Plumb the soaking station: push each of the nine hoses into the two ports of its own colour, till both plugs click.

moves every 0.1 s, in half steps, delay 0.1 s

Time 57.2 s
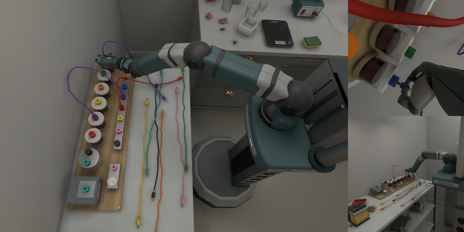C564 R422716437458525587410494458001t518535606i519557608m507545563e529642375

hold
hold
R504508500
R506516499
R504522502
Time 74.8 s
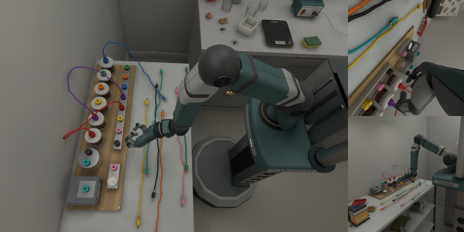C564 R468716333428544553446512417015t517526606i517569608m507544574e533600331

R550488530460532469500
R530492535460536467500
R522492536460540469500
R520492536462542470500
R516492536464544472500
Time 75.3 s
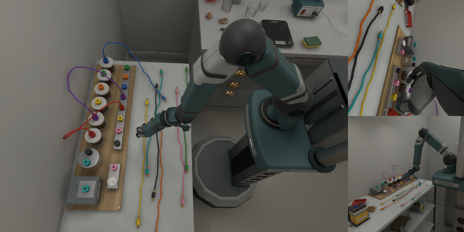C564 R481715341460578549425502434015t517526606i517568608m507544574e543586336

R515492539464544472500
R513494539467546474500
R513498539469548474500
R511500539469550476500
R511502539471550475500
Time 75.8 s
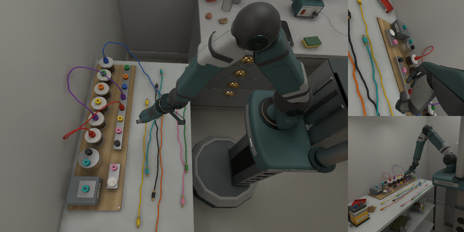C564 R486714349498595530405508469015t517526606i517568608m507544574e549581342

R511502539473550475500
R513504539475552477500
R512506537475554477500
R512506537477554477500
R511508539479554478500
